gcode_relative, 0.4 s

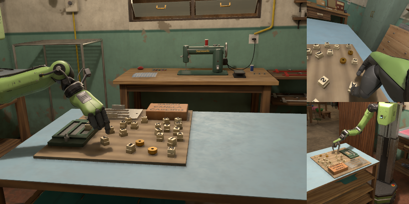R 524 -370 68, 26 14 -96, 52 -85 2, 20, tips 15 23 124, 15 71 125, 7 43 74, -10 40 66. Base. Camera 576 -1283 407, 12 95 -27, 99 -13 -3

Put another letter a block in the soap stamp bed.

G91 G1 X1.2 Y0.8 Z-6.6 A-5.1 B9.8 C9.7 S19.9
